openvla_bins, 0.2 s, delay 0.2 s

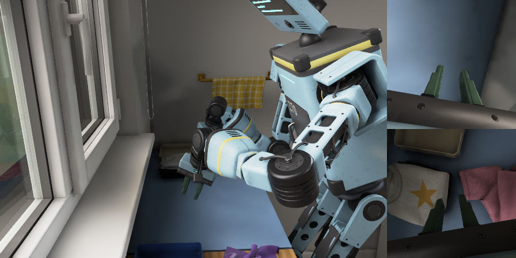R 50 79 1567, -23 81 54, 89 -4 45, 28. L -8 198 1122, -23 81 54, -91 -38 17, 30. Base. Camera 1416, -3 -95 -30

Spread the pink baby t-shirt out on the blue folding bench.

130 132 141 124 135 121 64 128 128 128 128 128 128 70 128 128 128
